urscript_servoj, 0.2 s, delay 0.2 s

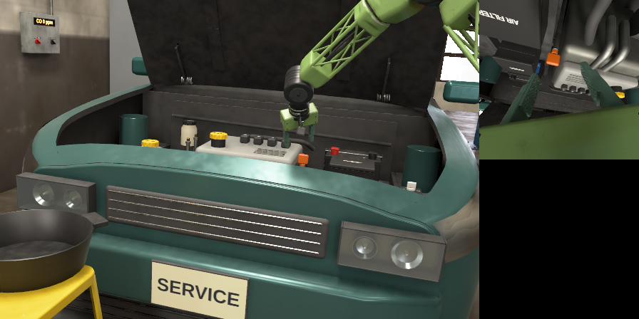R joints -3 40 92 -52 39 68, 991 -64 901, 34 -47 -81, 48 83 -28, 74. Torso joints 492. Base. Camera -15 1032 1193, 74 -62 -24, -63 -78 6
servoj([-0.0581, 0.6939, 1.6141, -0.8998, 0.6749, 1.1813])
rq_move(74)
set_torso([0.492])
set_base([0.000, 0.000, 0.0000])

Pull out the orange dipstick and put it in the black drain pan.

servoj([-0.0358, 0.7378, 1.6185, -1.0402, 0.6549, 1.7414])
set_base([0.000, 0.000, 0.0001])
